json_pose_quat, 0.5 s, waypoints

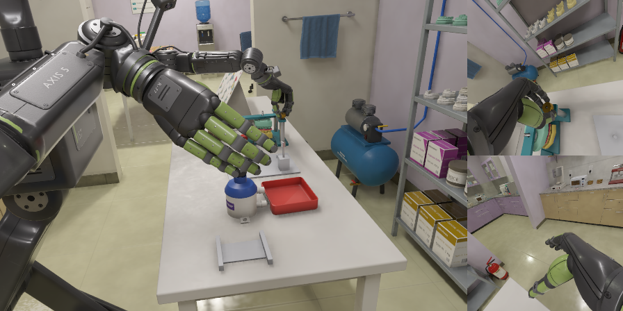R 418 -344 328, 73 18 -66, 24 -97 0, 96, tips 15 -12 123, 21 106 124, 4 106 125, -13 107 122, -28 104 102. L 650 367 122, 3 -1 -100, -91 -42 -2, 18, tips 22 -28 124, 20 -64 125, 0 -59 125, -10 -42 61, -21 -41 56. Base. Camera 355 -784 497, 9 91 -41, 99 -13 -6
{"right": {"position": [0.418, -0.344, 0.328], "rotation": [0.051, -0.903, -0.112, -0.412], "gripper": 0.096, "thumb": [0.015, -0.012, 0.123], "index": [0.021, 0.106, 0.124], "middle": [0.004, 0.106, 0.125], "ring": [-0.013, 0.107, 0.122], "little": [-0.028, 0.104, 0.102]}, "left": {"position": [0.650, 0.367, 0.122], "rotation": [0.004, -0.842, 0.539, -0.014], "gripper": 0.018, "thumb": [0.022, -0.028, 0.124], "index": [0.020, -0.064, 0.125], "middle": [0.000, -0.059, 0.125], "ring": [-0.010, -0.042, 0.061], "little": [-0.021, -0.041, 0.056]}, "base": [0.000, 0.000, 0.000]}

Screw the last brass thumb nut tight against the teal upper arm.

{"right": {"rotation": [0.052, -0.903, -0.112, -0.412]}, "left": {"position": [0.651, 0.367, 0.122], "gripper": 0.002, "thumb": [0.014, -0.043, 0.121], "index": [0.021, -0.051, 0.123], "middle": [0.005, -0.053, 0.123], "little": [-0.022, -0.041, 0.056]}}
